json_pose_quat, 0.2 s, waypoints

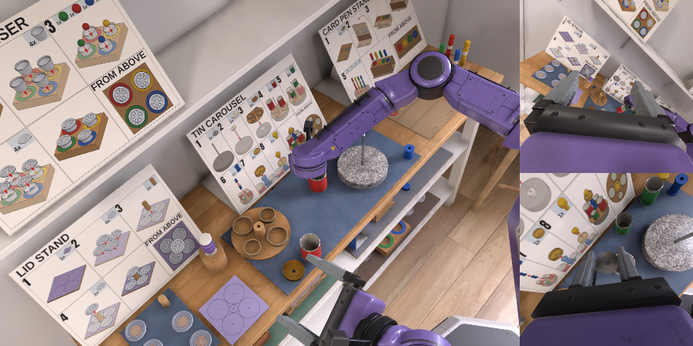R 615 -346 130, 19 -60 -78, -96 -29 -1, 39. L 519 183 478, 83 -49 -26, -35 -83 44, 94. Camera 423 466 1173, 24 -57 -79, -97 -20 -15
{"right": {"position": [0.615, -0.346, 0.130], "rotation": [0.194, 0.757, -0.564, 0.268], "gripper": 0.039}, "left": {"position": [0.519, 0.183, 0.478], "rotation": [0.291, 0.793, -0.025, 0.534], "gripper": 0.094}}

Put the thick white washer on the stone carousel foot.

{"right": {"position": [0.562, -0.374, 0.166], "rotation": [0.170, 0.810, -0.486, 0.282], "gripper": 0.028}, "left": {"position": [0.518, 0.183, 0.478], "rotation": [0.291, 0.793, -0.024, 0.535]}}
